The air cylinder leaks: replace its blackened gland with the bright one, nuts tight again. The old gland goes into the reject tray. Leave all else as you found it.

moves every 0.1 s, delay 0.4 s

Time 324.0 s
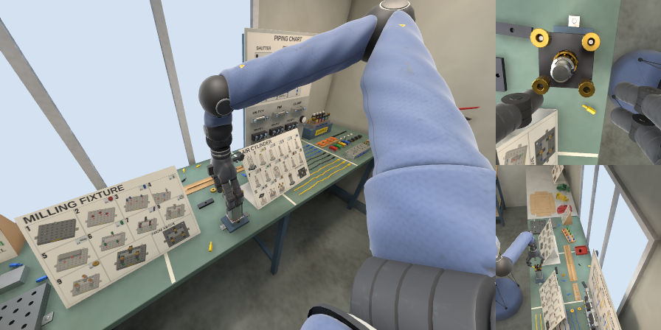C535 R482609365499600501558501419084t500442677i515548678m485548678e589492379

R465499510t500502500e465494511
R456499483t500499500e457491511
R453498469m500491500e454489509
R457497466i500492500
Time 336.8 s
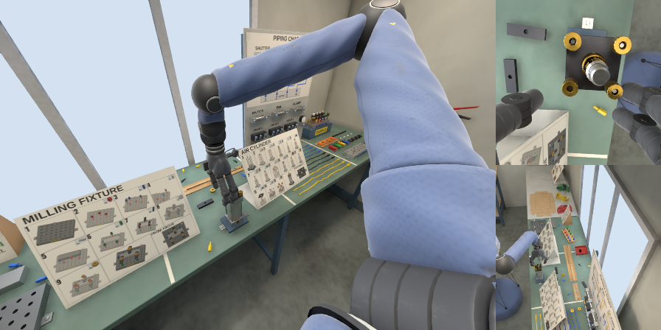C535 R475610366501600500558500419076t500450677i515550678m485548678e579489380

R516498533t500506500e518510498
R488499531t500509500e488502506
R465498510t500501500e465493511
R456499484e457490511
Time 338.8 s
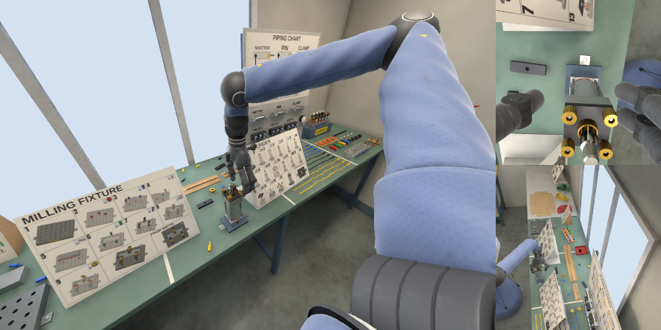C535 R485609380500600499558499418078t500451676i515549678m485555678e587493379

R534498488i500496500m500499500e540509494
R543498514i500499500e553515492
R548500529t500505500i500501500m500501500e556519491
R544500529t500509500i500501500e550518490
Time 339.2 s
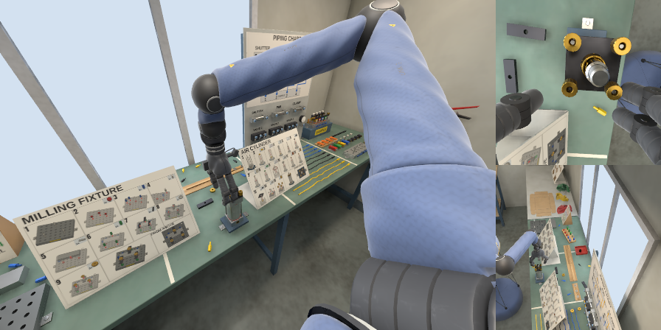C535 R475609366501600500558500419076t500450676i515549678m485548678e578489380

R521499525e523510496
R499496518t500510500e500502501
R490486510t500502500
R494474503t500499500
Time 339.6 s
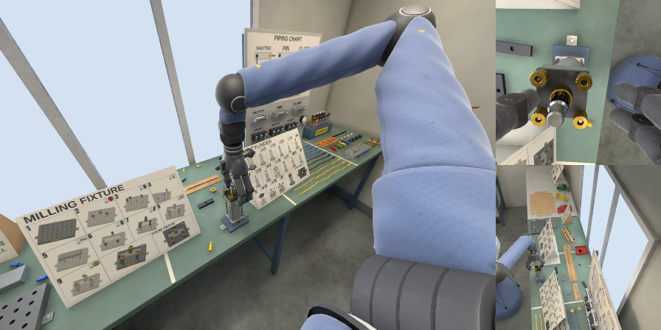C535 R491609372499600500558501419084t500442676i515548678m485548678e599496376

R496461497
R495455494e500478487
R490459492e494466482
R489469491e491468483
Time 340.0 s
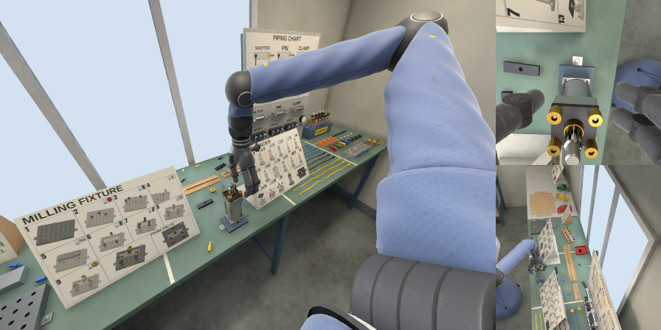C535 R493606379500600500558500418074t500452676i515548678m485548678e598493375

R491482493e495483491
hold
hold
hold
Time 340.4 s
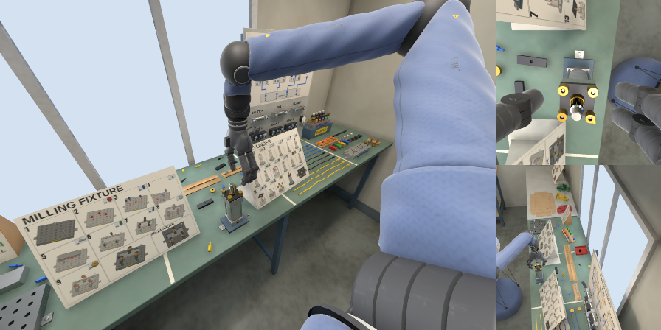C535 R490590377500600500558500418075t500451676i515548678m485548678e596481368

hold
hold
hold
hold
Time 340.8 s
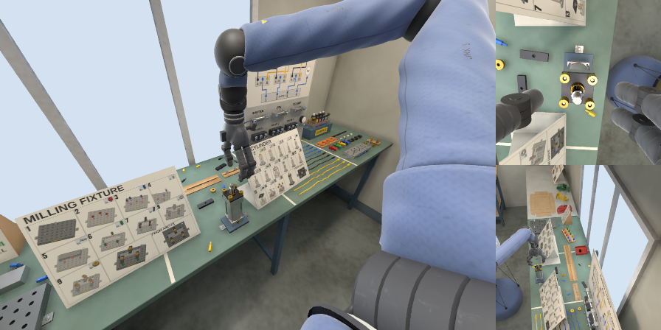C535 R489587376500600500558500418075t500451676i515548678m485548678e596480368

hold
hold
hold
hold
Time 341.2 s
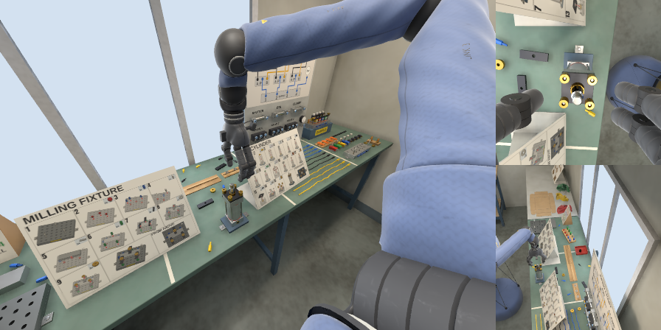C535 R489587376500600500558500418075t500451676i515548678m485548678e596480368

hold
hold
hold
hold
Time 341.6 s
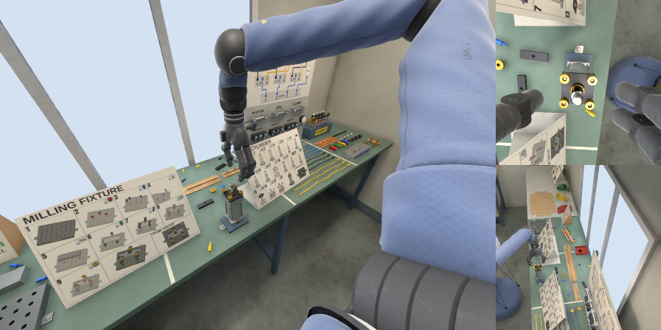C535 R489587376500600500558500418075t500451676i515548678m485548678e596480368

hold
hold
hold
hold
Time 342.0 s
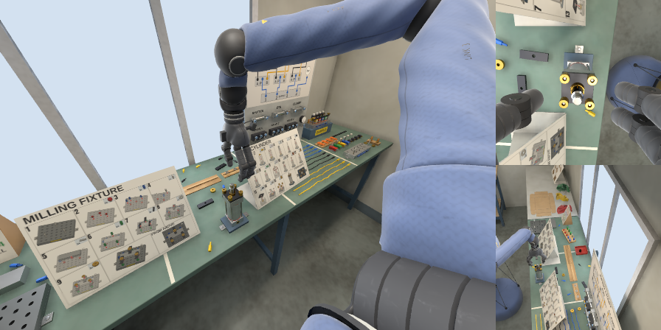C535 R489587376500600500558500418075t500451676i515548678m485548678e596480368

done
